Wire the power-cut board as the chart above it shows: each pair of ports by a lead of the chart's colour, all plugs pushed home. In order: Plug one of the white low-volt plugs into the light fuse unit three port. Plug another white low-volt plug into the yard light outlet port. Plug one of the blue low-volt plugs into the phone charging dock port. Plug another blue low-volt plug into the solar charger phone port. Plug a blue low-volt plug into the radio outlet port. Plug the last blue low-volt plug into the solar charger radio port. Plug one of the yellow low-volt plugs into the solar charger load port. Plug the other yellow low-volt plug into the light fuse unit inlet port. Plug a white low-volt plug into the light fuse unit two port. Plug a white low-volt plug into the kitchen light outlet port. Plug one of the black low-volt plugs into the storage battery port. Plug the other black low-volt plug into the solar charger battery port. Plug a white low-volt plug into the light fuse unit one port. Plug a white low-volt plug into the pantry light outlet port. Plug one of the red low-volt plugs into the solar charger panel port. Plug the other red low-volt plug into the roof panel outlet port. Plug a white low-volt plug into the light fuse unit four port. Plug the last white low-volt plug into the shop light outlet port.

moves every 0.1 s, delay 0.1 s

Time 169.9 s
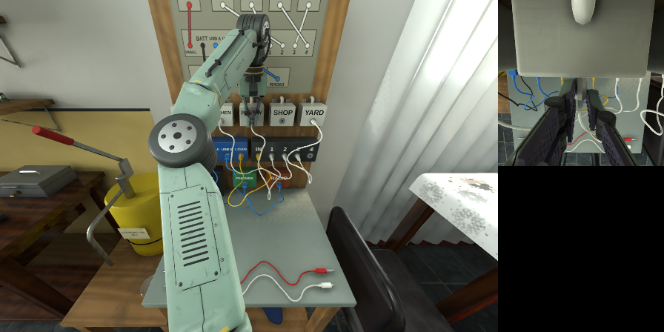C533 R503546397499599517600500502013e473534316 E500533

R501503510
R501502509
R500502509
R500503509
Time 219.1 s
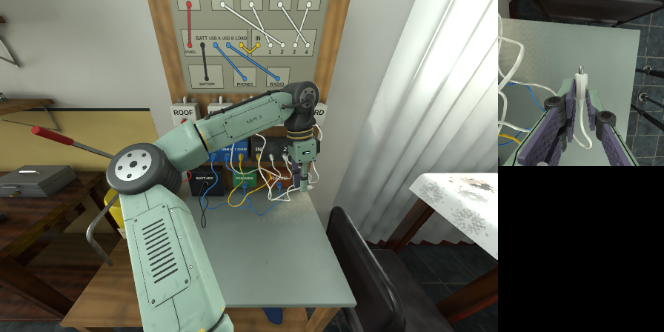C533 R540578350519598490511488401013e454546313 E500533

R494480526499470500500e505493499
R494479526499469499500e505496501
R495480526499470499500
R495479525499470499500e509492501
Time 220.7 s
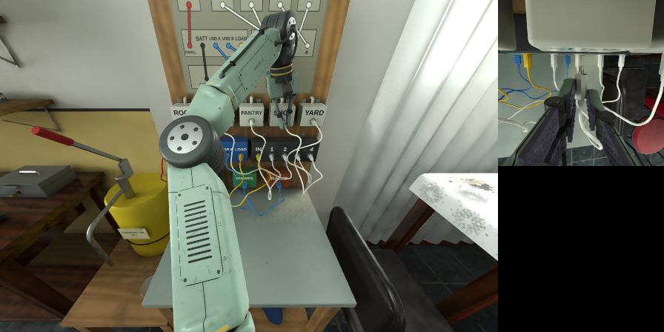C533 R531545392520597517598480501013e477535318 E500533

hold
R500500500
hold
hold
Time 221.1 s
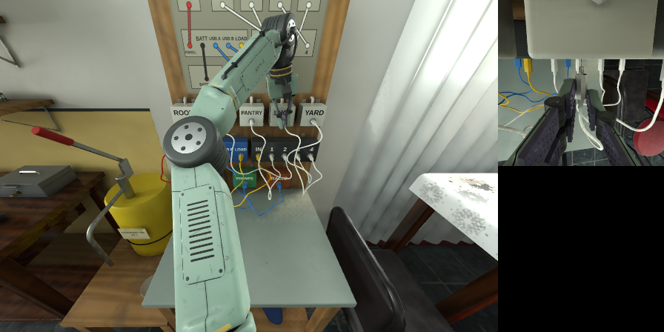C533 R531546393520596518598480500013e478536319 E500533

hold
R500501502
R500501504499500500500
R500501505
R500500505
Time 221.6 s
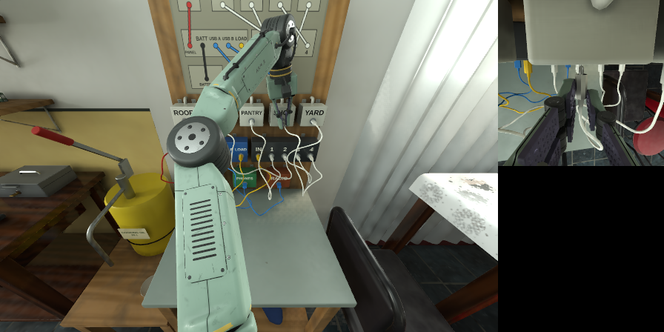C533 R531546394520597517598480501013e479536319 E500533

R500500505
R500501505501500500500
R500501506502499500500
R500501507
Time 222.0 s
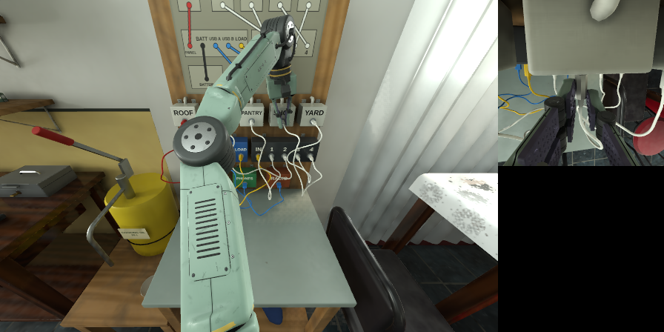C533 R531546396520597517598480500013e481536320 E500533

R500502508502499500500
R500502509503500500500
R500502510
R500502509
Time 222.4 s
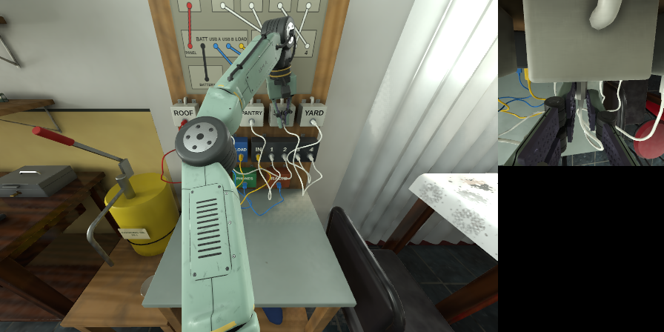C533 R531546398519596518598480500013e482536320 E500533

R500502509502499500500
hold
hold
R500502504
R500503501503499499517
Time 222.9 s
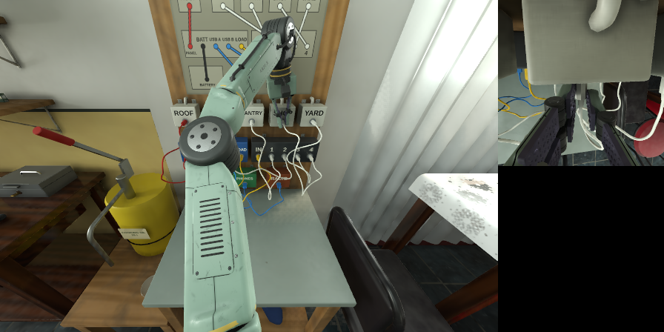C533 R531546398519597517598481500013e483537321 E500533

R500502500
R500502500
hold
hold
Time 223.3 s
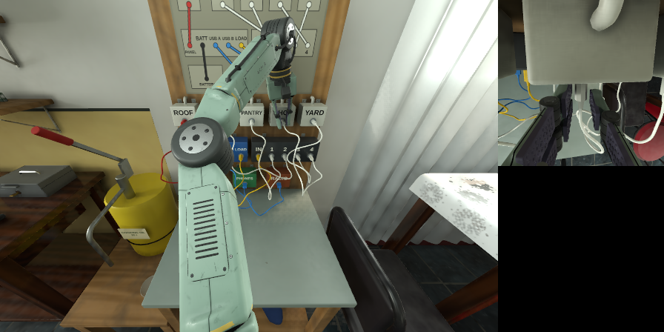C533 R531547397520596520598480501024e480537320 E500533

hold
R500499500
R499493497
R497485492
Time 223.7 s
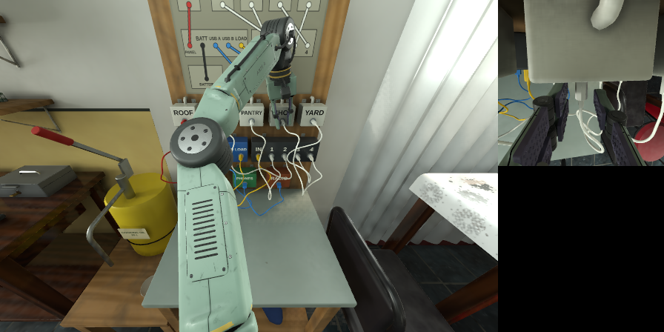C533 R531546397520596520598480501030e480537320 E500533

R491476485
R483473479e490485486
R471480474e473488482
R459491472500500501530e458496480
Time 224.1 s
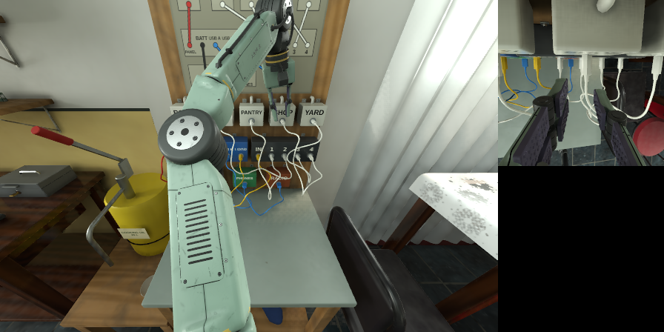C533 R526536390520596520598480501030e478532316 E500533

R453504471500500502500e448504478
R451514470500500503500e446509475
R452521469499500504500e448513473
R453526469499500504500e451517471
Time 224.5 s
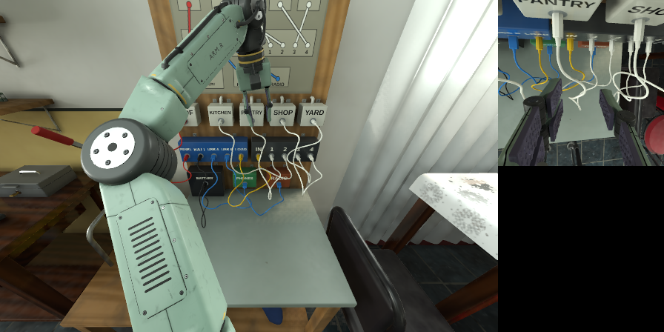C533 R506539377516596522599483501047e457533306 E500533

R456528471500500504500e456519471
R457529472500500504500e459521469
R456531471500500504500e461522467
R457531471499500504500e465523466
